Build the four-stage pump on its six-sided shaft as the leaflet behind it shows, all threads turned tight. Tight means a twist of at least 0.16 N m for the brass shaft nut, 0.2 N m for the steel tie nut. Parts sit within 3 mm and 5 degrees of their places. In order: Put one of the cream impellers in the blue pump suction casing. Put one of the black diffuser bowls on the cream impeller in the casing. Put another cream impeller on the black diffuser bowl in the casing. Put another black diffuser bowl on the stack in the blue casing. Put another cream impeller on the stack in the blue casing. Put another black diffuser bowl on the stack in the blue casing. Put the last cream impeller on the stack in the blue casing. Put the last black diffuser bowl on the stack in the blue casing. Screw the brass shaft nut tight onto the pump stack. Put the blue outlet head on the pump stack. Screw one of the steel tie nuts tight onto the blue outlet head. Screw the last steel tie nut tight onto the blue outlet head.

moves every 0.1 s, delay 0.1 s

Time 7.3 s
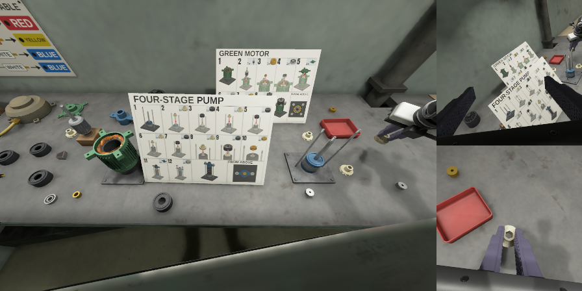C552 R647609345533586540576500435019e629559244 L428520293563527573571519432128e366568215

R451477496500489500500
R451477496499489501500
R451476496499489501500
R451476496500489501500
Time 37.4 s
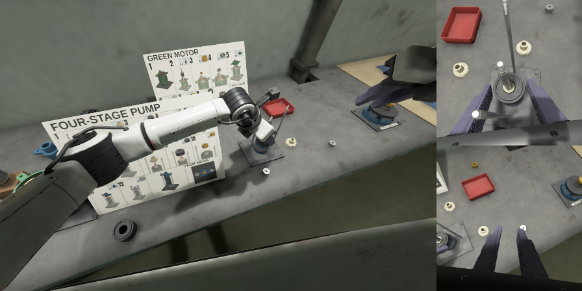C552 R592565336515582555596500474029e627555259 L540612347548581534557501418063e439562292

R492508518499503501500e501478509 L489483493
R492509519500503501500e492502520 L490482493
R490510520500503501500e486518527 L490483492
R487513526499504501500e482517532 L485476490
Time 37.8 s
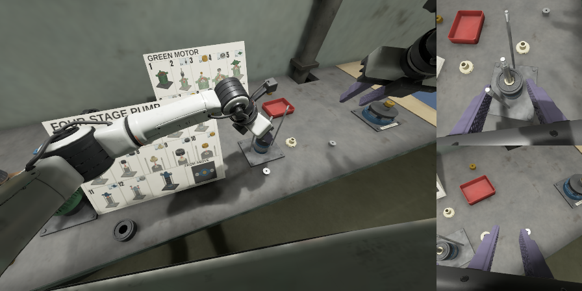C552 R589569344518583553595500468038e627548264 L535603344548580534557501418063e433560293

R482517535498505501500e478510537 L478466487499499500500
R478520540498506500500e474509539 L473461488499494500500
R478522541499507500500e471507537 L469460492499488500500e481485501
R477524539499507501500e471506533 L467461495499484500500
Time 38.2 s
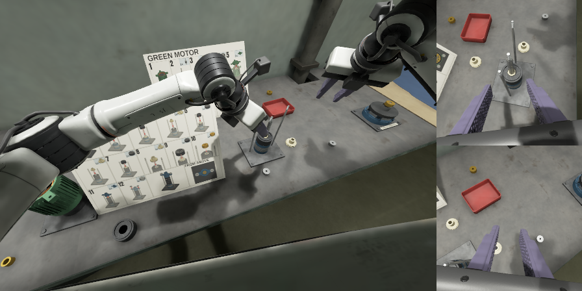C552 R582576358520585549592500462038e617554280 L526591339547580536560501420063e425555293

R475525536499507501500e470502531 L465462495499483501500
R472527533499507501500e468505528 L462465495499482501500
R470528531499507502500e467503526 L459470495499482501500
R468531527498507502500e466502524 L457477494499482500500
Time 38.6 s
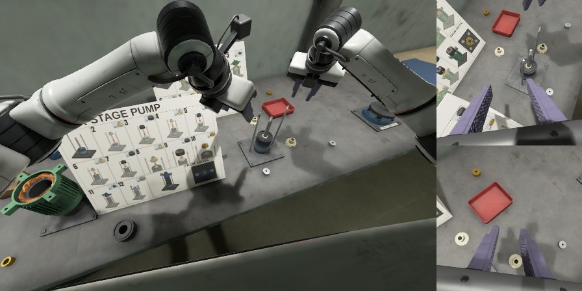C552 R569589375525587543587499451038e603556294 L509573337535581547580500440063e417547293

R467531524499508501500 L456482494499482500500
R464533519499507502500 L456488494499483501500
R463534515499507502500e462505515 L458493494499484501500
R464533512499507502500e464501513 L465497494498487500500
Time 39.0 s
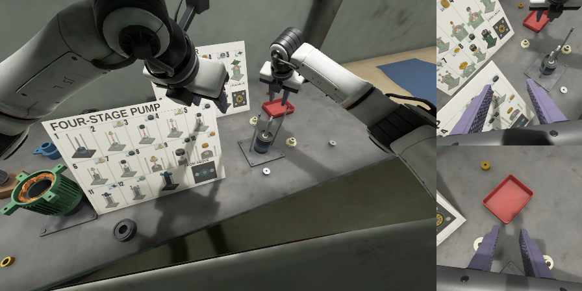C552 R554602385528588537581499441038e587558304 L490566334522581554593500463063e408543291

R466531509499506502500 L474499496499491500500e484494493
R472527504499505502500 L484500498499495501500
R479520501500504502500
R489512501500502501500
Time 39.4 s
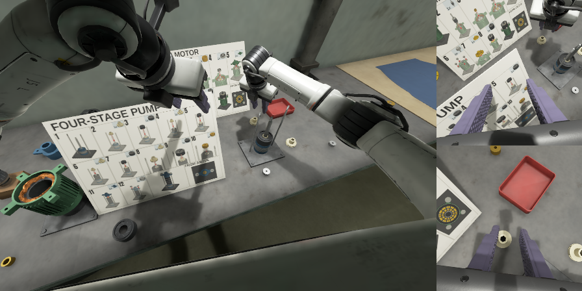C552 R542613388530590533576499435038e571559309 L480565333516582555596499473063e401541288

R496505500
hold
hold
R501503500500497501500
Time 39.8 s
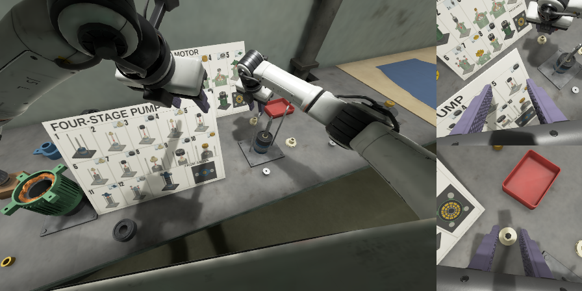C552 R539616389530590533575500433038e568560310 L480565333515582555596500474063e401541288

R501507501500493501500
R501511501500489500500
R500513501500487500500
R501517501500490500500
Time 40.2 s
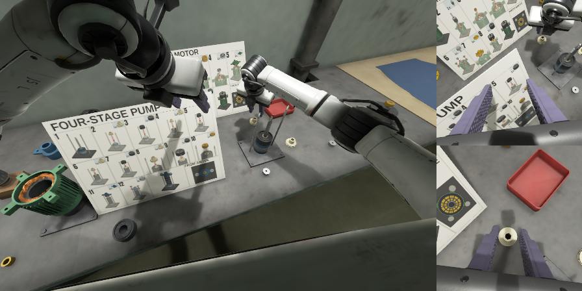C552 R539620389525590536582500443038e571562308 L480565333515582555596500474063e401541288

R501520500500493500500
R500519500
R500515500
R499508500
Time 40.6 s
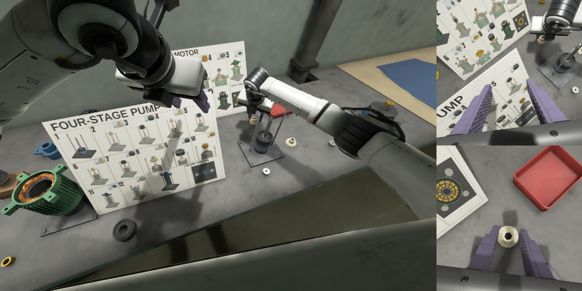C552 R540627389522590538587500450038e574565306 L480565333515582555596500474063e401541288

hold
R500500500
R500500500500500500462
hold
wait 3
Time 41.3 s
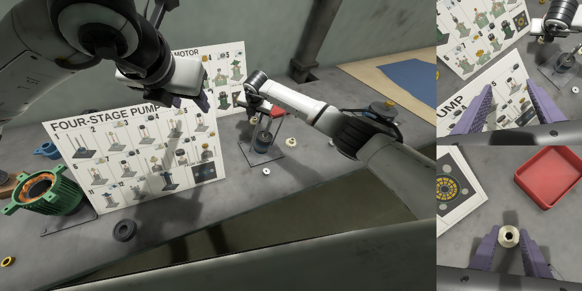C552 R539629389522590538587500450038e573566306 L480565333515582555596500474063e401541288

hold
hold
hold
R501490500
R501479500
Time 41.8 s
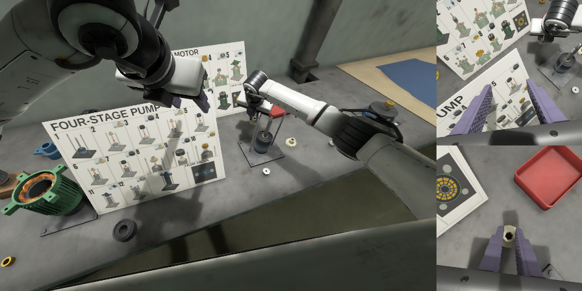C552 R539629389522590538587500450020e573566306 L480565333515582555596500474063e401541288

R500466500
R500457499
R501451495
R501449489500498500500
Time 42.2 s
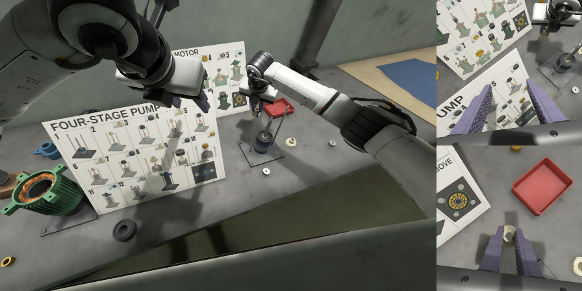C552 R540613389521590538587500451020e575561308 L480565333515582555596500474063e401541288

R501454478500492500500
R501460468499486500500
R502465461499484500500
R502468457499483500500
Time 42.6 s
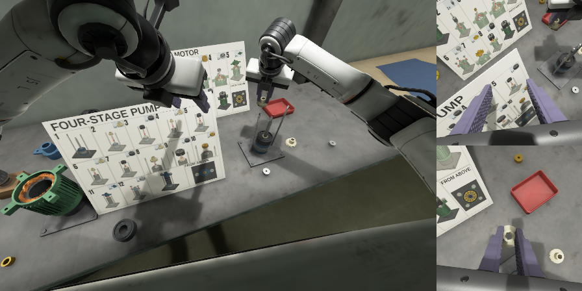C552 R540593378515590542593501464020e585555306 L480565333516582555596499474063e401541288

R502470456499483500500e530486487
R502470456499484500500e530481486
R501471458499485500500e528474486
R501473461498486500500e523477487
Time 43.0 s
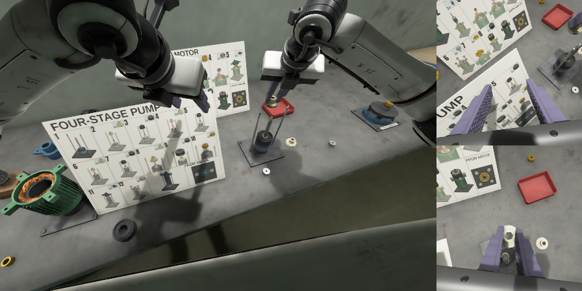C552 R541579359505589545599501488020e599549300 L480565333516582555596499474063e401541288

R501480469498488500500e514486490
R500486479499492500500e511489492 L500500500
R500493490499496500500
hold
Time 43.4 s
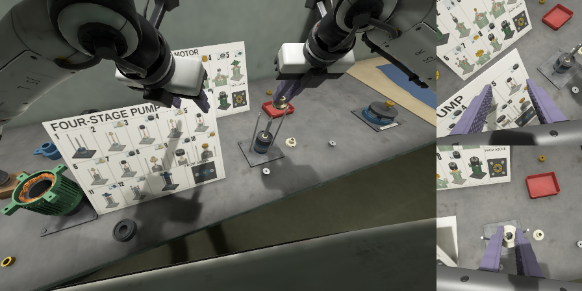C552 R541571347499590545600500503020e607541295 L480565333515582555596500474063e401541288

hold
hold
hold
R498507502
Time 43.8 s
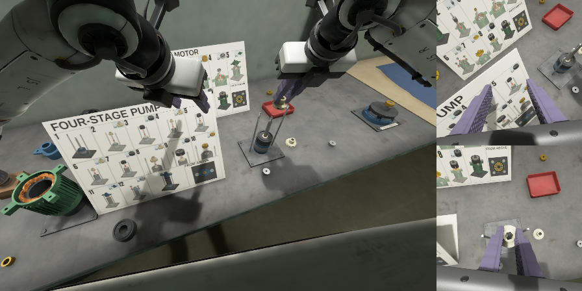C552 R541571347498590544600500503020e607541295 L480565333515582555596500474063e401541288

R496515504
R496521505
R497525504
R498526503501501500500
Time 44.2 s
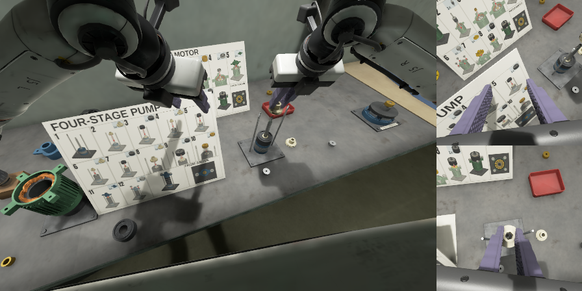C552 R540577348498590543600500503020e607543295 L480565333515582555596500474063e401541288

R500525501
R500520500500500500500
R500514500
R500511500
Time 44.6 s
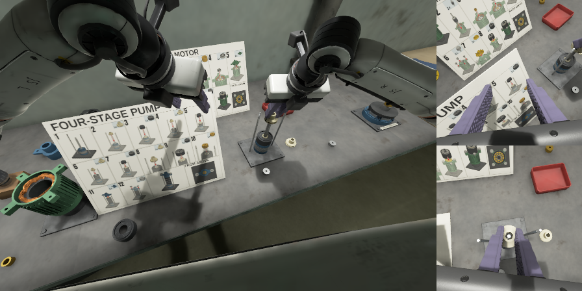C552 R539588349499590544600500503020e607547293 L480565333515582555596500474063e401541288

R500510499
R500506499
R500502500
hold
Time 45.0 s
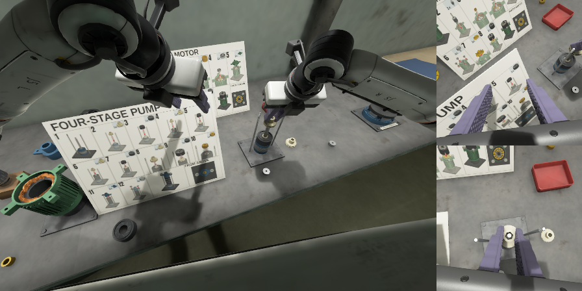C552 R539591349499590544600500503020e608549292 L480565333515582555596500474063e401541288

hold
R500506500
R500514500
R500522500
R500526500
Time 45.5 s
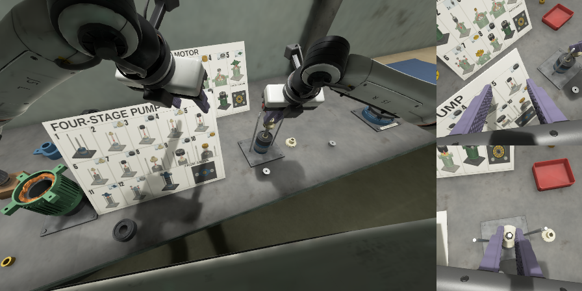C552 R539594349499590544600500503020e608550292 L480565333515582555596500474063e401541288

R500524500
R500520500
R500515500
R500510500
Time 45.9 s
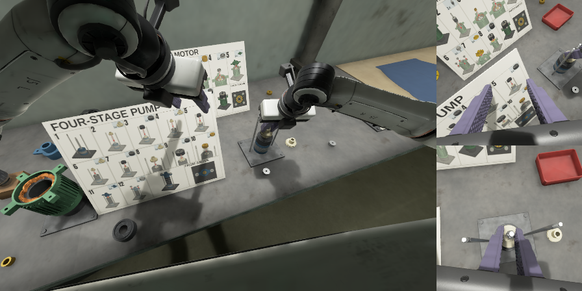C552 R539604349499590544600500503020e609554290 L480565333515582555596500474063e401541288

R500505500
hold
hold
R500500500500500500510
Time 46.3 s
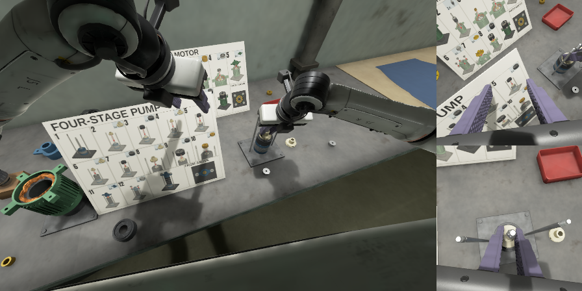C552 R539607349499590544600500503020e609555290 L480565333515582555596500474063e401541288

R500500500500500500508
hold
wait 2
R500499500
hold
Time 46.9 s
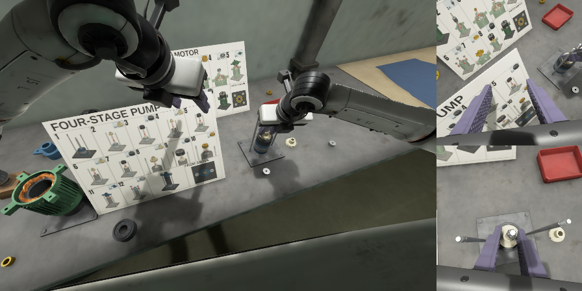C552 R539607349499590544600500503028e609555290 L480565333515582555596500474063e401541288

hold
hold
R500492496 L491500497500498500500
R500481491 L480499493500495500500e482492491
R500469485e503485502 L467497488500493500500e472486483
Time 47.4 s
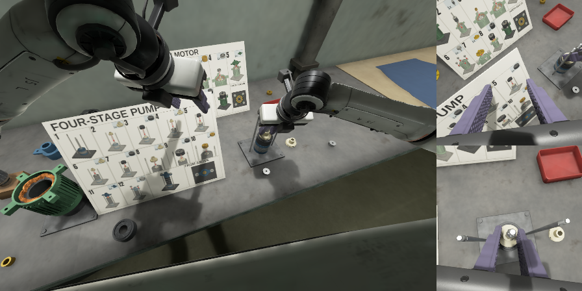C552 R539607349499590544600500503028e609555290 L479565333515582555597500474063e400541287

R501460480e501489502 L457495485500491500500e467489478
R501454477e501481503 L450496484500489500500e463486472
R498454476499499500540 L447496483500488500500
R489460477500496499540 L447496481499488500500
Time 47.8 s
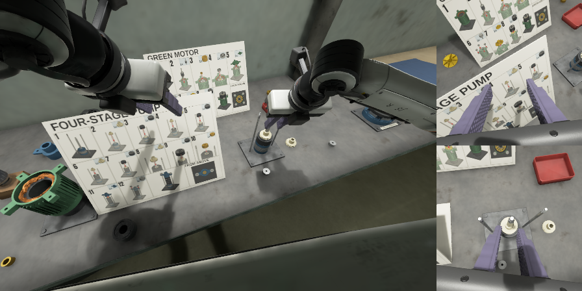C552 R539589340498590545600501503028e610548290 L461564327508582557599499488063e386535278

R477470478500491500540e488483514 L447496481499488500500
R465483482500486500540e482482517 L446496483499488501500
R456494484500483500522 L446496482499489501500
R452500485500481500500 L447496482499489501500
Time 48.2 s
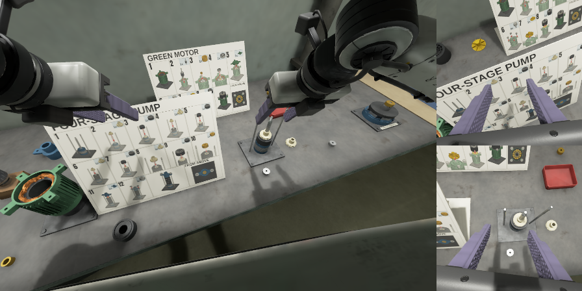C552 R530575331493589545599500516068e606540296 L437562319497582558600499506063e371534262

R451501485500481501500 L447496482500488500500
R451500485500481501500 L447495482500488500500
R452500485501481501500 L447495481500488501500
R452502484501481501500 L447496481499488501500
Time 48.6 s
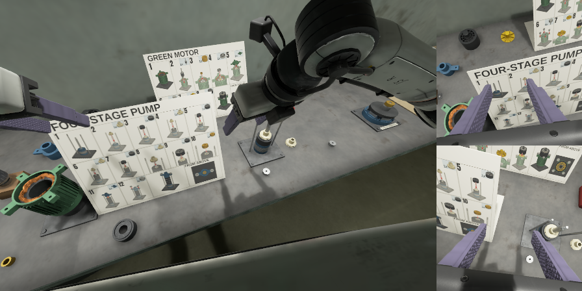C552 R509576325480589541590500543084e592541305 L414560311488582556597499523063e361534240

R453505483500481501500 L447496481499488500500
R454507482500481501500 L447496481500488500500
R456509480501481501500 L447495481500488501500
R458512479501481501500 L447495481500488501500
